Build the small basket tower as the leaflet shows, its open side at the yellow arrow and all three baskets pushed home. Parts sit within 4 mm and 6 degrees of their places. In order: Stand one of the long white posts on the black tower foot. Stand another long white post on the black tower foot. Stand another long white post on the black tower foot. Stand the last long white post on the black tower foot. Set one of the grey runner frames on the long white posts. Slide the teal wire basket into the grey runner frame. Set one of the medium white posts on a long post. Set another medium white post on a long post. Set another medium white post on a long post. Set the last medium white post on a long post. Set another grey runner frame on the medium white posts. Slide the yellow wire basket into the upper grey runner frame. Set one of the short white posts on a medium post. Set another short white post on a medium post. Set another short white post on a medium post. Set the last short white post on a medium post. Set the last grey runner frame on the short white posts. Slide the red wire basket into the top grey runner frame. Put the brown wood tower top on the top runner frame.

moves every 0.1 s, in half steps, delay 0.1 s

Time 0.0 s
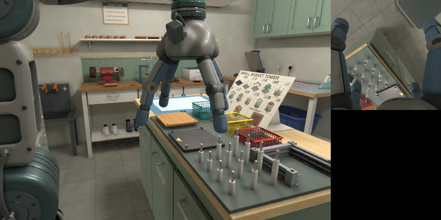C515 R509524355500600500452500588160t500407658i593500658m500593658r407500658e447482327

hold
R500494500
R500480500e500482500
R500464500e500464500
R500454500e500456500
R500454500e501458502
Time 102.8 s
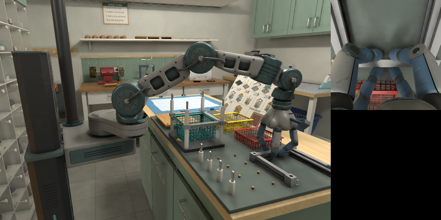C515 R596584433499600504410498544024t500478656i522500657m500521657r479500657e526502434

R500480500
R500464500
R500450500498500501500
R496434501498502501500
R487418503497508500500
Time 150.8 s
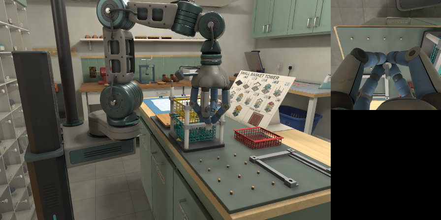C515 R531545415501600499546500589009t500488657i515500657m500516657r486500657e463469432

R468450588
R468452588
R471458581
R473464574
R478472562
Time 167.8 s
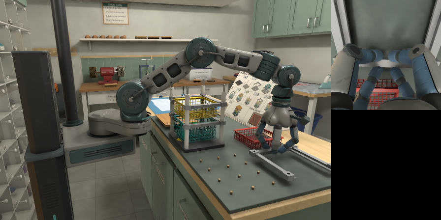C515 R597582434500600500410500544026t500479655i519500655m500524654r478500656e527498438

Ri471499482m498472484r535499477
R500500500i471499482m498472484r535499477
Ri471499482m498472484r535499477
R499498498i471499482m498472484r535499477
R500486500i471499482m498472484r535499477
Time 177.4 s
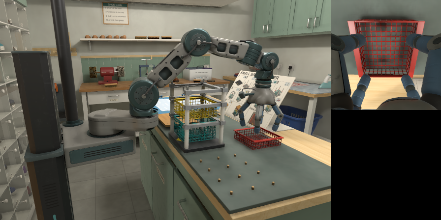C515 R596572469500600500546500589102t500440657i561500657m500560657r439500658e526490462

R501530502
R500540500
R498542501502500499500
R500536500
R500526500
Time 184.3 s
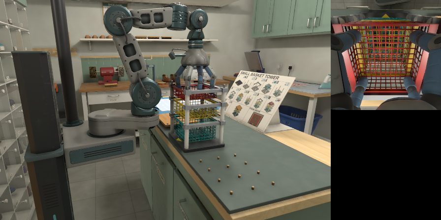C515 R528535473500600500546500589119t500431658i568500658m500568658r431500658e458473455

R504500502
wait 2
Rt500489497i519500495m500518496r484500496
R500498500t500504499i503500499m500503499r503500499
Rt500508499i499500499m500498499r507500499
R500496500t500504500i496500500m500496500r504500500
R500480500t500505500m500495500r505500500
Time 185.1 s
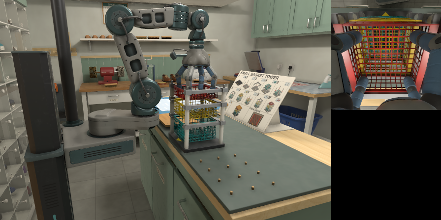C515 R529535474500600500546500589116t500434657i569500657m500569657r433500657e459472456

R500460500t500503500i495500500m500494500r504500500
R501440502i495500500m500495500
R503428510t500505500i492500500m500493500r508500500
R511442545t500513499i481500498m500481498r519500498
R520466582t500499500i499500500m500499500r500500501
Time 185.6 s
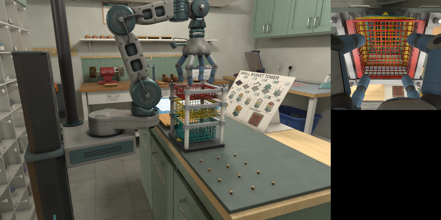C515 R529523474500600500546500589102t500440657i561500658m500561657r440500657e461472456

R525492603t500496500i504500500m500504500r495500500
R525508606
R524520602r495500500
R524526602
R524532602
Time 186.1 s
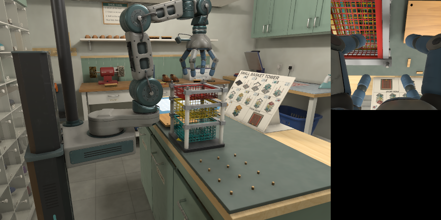C515 R535520499500600500546500589101t500440657i560500657m500560657r440500657e473469467

R525538601
R524544599e546502550
R523546595502502499500
R522552590
R521560589
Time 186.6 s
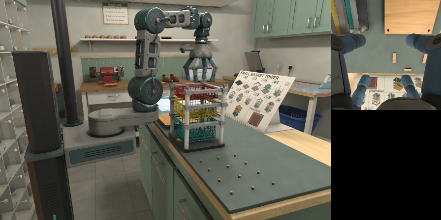C515 R542531526499600499546501589101t500440657i560500657m500560657r440500658e485470482

R521568583
R519574574
R515584560
R511592545
R507592525
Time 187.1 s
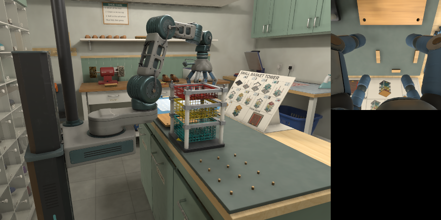C515 R547549547499600500546501589101t500440657i560500657m500560657r440500658e495474498

R504586507
R500572497
R500558497
R502542499
R500528500
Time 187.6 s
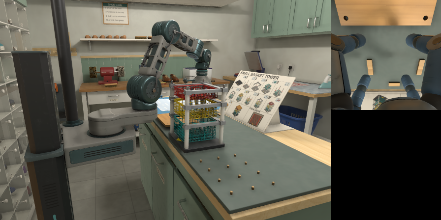C515 R548570550500600500547500589101t500440657i560500657m500560657r440500658e500478503

R499514498
hold
hold
R500512500
R500526500
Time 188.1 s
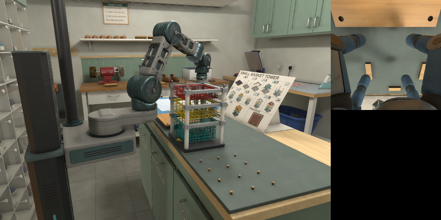C515 R548574550500600500547500589101t500440657i560500657m500560657r440500658e501478504

R500536500
R502536499
R502530499
R499522498
R490514498
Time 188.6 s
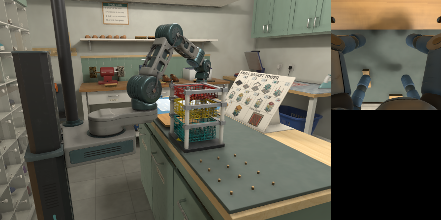C515 R548582550500600500546500589101t500440657i560500657m500560657r440500658e503481506

R482508494
R479502494
R475500492
R472500492
R472498492
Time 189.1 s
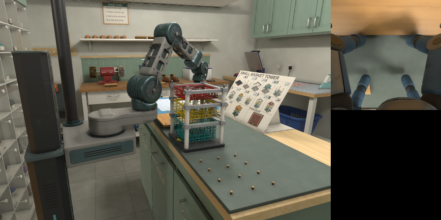C515 R544584548500600500546500589101t500440657i560500657m500560657r440500658e501479505

R475500492
R475500492
R479500494
R483498495
hold
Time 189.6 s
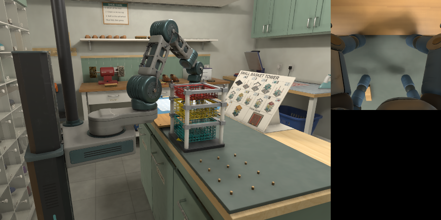C515 R537584546500600500546499589101t500440657i560500657m500560657r440500658e497477503

R500496500
R504484502i501500500
R507468502
R506442501
R503426500
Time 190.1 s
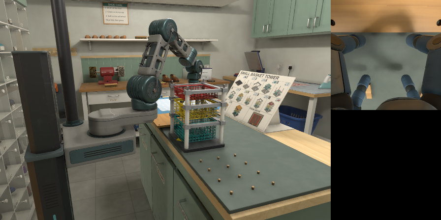C515 R537581546500600500546500589101t500440657i560500657m500560657r440500658e496476502

R500446500
hold
hold
hold
hold
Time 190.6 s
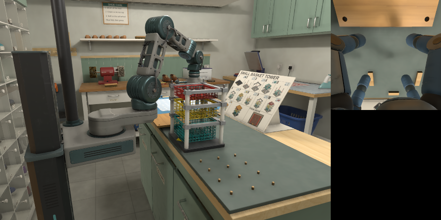C515 R537571546500600500546500589101t500440657i561500657m500560657r440500658e493474499

B499500507
B496500518
B493500532
R497498503 B490500544
B488499554
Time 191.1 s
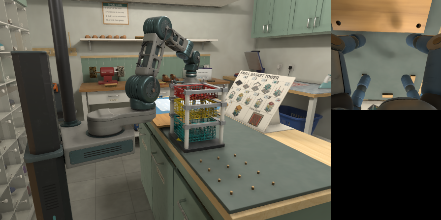C515 R531571551500600500542500591101t500440657i561500657m500560657r440500658e489474501

B487499562
B485499567
R500500500 B484499571
B484499574
B484499575
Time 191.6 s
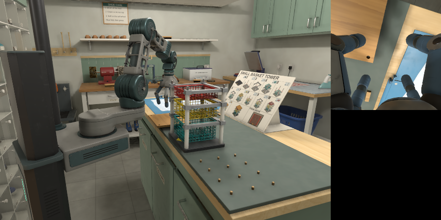C515 R499571570500600500519500598101t500440657i561500657m500560657r440500658e471474512

R500500500 B484499572
B485499567
B486499560
B488499551
R502500499 B491499541
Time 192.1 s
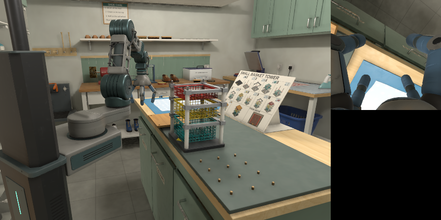C515 R459570582500600500492500600101t500440657i561500657m500560657r440500658e448474518

B494500529
B496500517
R504500499 B497500507
B493500508
B484499516
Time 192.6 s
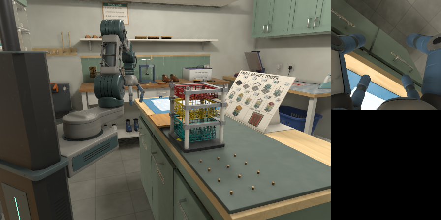C515 R444571583500600500482500598101t500440657i561500657m500560657r440500658e439474518

B474499529
B464498538
R497500500 B455498546
B448497553
B443497560
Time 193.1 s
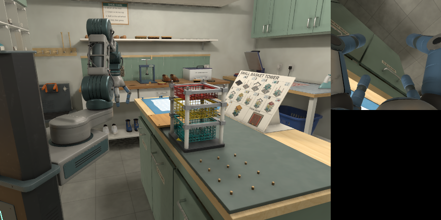C515 R421571571500600500471500596101t500440657i561500657m500560657r440500658e424474506

R499498498 B439496565
B436496567
B434496568
B434496568
R502500499500498500500 B437496567
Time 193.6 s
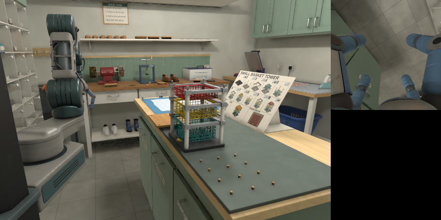C515 R377571537500600500447500585101t500440657i561500657m500560657r440500658e396474475

R500500500 B441496563
R501500502500500500500 B445496556
B451497549
B460498540
R503502503 B469498531
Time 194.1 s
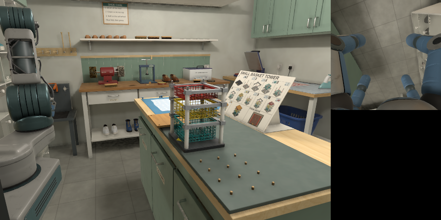C515 R345570496500600500428500570101t500440657i561500657m500560657r440500658e378474441

B478499522
R503500503 B488499511
hold
hold
hold
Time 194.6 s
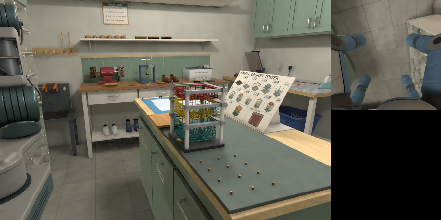C515 R338570482500600500424500565101t500440657i561500657m500560657r440500658e375474429

hold
hold
hold
hold
hold
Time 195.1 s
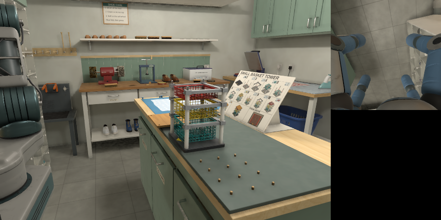C515 R338570483500600500423500564101t500440657i561500657m500560657r440500658e375474429

hold
R514502504505504496500t500505500i495500500m500495500r505500500 B500500500
R530504509511506494500t500512500i488500500m500488500r512500500
R548504515515510490500t500512500i488500500m500488500r512500500
R564508518520514486500t500512500i488500500m500488500r512500500
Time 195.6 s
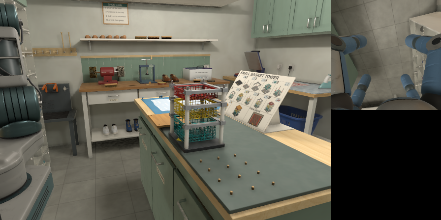C515 R341571484502600504425499566093t500445657i557500657m500556657r444500658e376473428

R572510521525516483500t500512500i488500500m500488500r512500500
R577510522528516480500t500512500i488500500m500488500r512500500
R581510524528518480500t500512500i488500500m500488500r513500500
R583512525528518480500t500510500i488500500m500488500r512500500
R583510525529518482500t500503500i495500499m500495499r505500499
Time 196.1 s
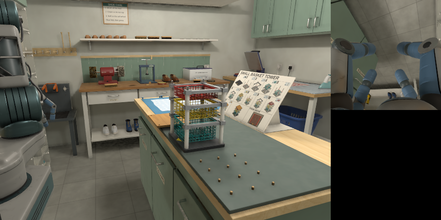C515 R361573490519595523435494576055t500464657i539500658m500538657r462500658e378472424

R581510524529518482500t500509497i485500495m500486495r515500495
R583512525529518479500t500503500i496500499m500496499r505500499
R581512527529518479500t500509497i487500496m500487496r514500495
R581512527529518482500t500499501i501500501m500501501r499500501
R583512525529520482500t500497501i504500502m500504502r495500502
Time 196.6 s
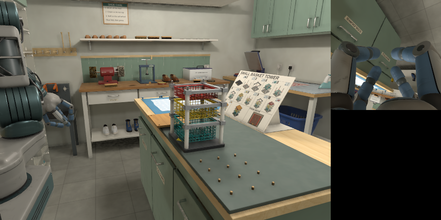C515 R383576497540582542446484583033t500473656i526500655m500526655r475500655e377473426

R583514525528520480500m500507503
R581514527528518480500i504500502
R581514527529518482500
R583514525529518482500
R581514527529518482500
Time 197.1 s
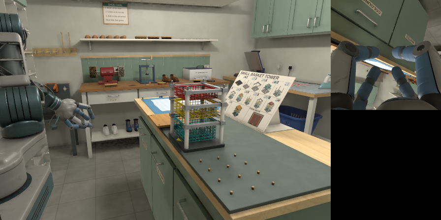C515 R406579505560562551457471585040t500471657i529500657m500529657r471500657e370480439

R582514528530518480500
R582514528530518480500
R584514527528518480500
R584514527528518480500
R584516527529518482500
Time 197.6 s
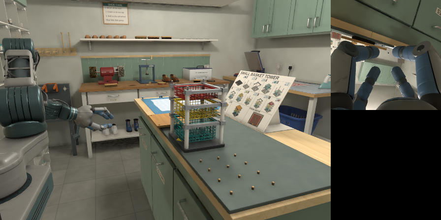C515 R428581512577536552464456582040t500471657i529500657m500529657r471500657e368499458

R582516528529518482500
R578514526527518483500
R556512518520512486500
R532508510512506493500
R516506507507502496500e506526513
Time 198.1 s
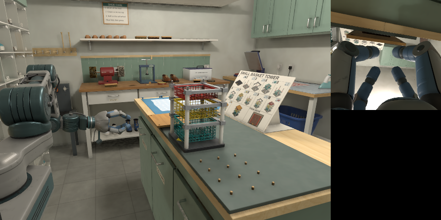C515 R449584519589512545469443576040t500471657i529500657m500529657r471500657e377522471

R515504509506502498500e495518512
R515504506505502496500e495516504
R516500500505504496500e499518496
R518502500505504496500
R517502505507504496500
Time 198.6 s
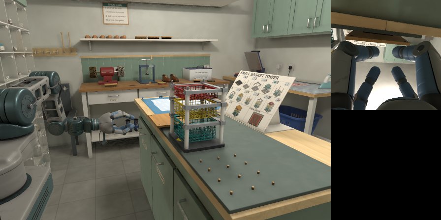C515 R453585520590506543469440574040t500471657i529500657m500529657r471500657e377528473

R516504507507504496500
R519504508506504495500
R537506514511506491500
R554510518517510489500e525580487
R555508517518512488500e526586481
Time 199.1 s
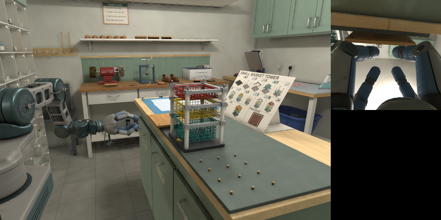C515 R459585522592499539469436571040t500471657i529500657m500530657r471500657e381536473

R545506515515510490500e525580487
R534506513511506494500e521562491
R523504509506502495500e515542490
R508500504505500496500e508522494
hold
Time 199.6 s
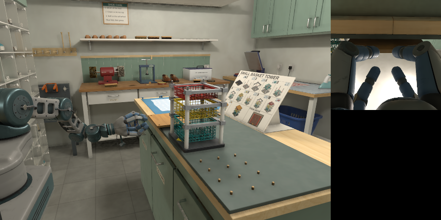C515 R470587526595487530470431565040t500471657i529500657m500529657r471500657e387555470

hold
R500500500
R503500500
R514500504
R522500508e512512496
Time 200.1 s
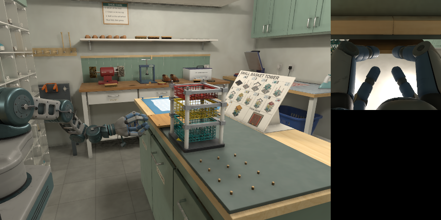C515 R471587526594486530469430565040t500471657i529500657m500529657r471500657e387556469

R525502508e513516494
R522500508e512512493
R525500508e516512497
R523500507e515510496
R519500505
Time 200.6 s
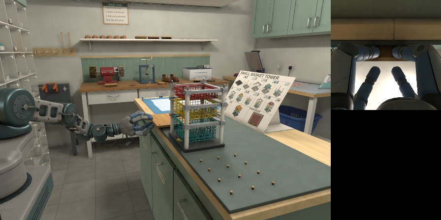C515 R478587528594486530469430565040t500471657i529500657m500529657r471500657e391559468

R515498506
hold
hold
hold
hold
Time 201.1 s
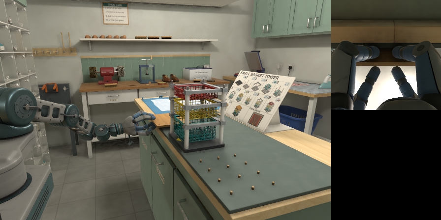C515 R480587529594486530469430564040t500471657i529500657m500529657r471500657e393560468

R502500499t500504500i495500500m500496500r504500500
hold
R500500500t500504500m500496500r504500500
Rt500504500i495500500m500496500r504500500
Rt500504500i495500500m500496500r504500500
Rt500504500m500496500r504500500
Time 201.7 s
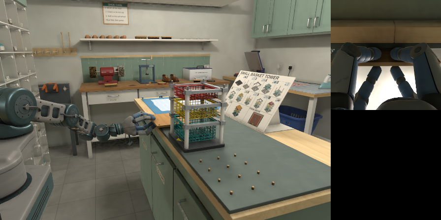C515 R480587529594486530469430564031t500475657i524500657m500525657r475500657e393560468

Rt500504500i495500500m500496500r504500500
Rt500504500i495500500m500496500r504500500
Rt500504500i499500500m500496500r504500500
Rt500499500m500496500r504500500
Rt500501500i498500499m500499500r500500501
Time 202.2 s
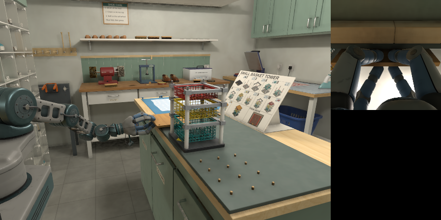C515 R480587529594486530469430565019t500481658i520500658m500519657r481500657e393560468

Rt500510495i483500492m500487493r513500493
Rt500519490i470500483m500475484r526500484
Rt500524485i463500474m500466476r535500475
Rt500517490i472500482m500473483r527500483
Rt500514492i476500485m500477486r523500485
Rt500514493
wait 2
R500490500
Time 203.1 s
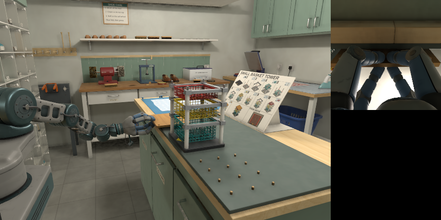C515 R480587529594486530469430565013t500484656i516500656m500517656r484500656e393560468

R500478500502500496500
R500466500502500493500
R500458497502500493500e494482499
R502454499502500493500t500516491i472500482m500473483r527500482e491484492
R499462498502500493500t500518489i469500479m500470480r530500479e492496494
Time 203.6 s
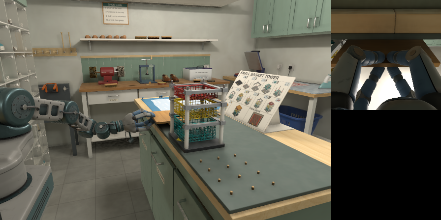C515 R481581529594483530467430564013t500484656i516500656m500517656r483500656e393556468

R500478500t500521487i466500476m500467476r533500476e496500495
Rt500520488
hold
hold
R499484498
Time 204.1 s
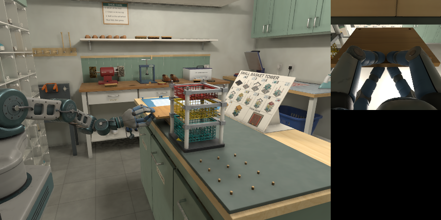C515 R480576529594481530466431563013t500485655i516500656m500516656r484500656e391555467

R499468498
R499448498e491462495
R500436500e487454487
R500416500
R499402498
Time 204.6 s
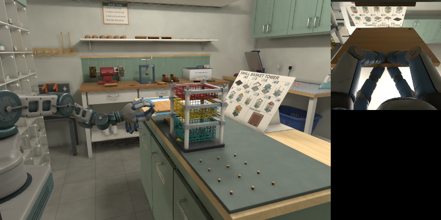C515 R480566529594481530466431563013t500485655i516500656m500516656r484500656e390547466

R499394498
R499392498
R504392492
R509396482
R516402463
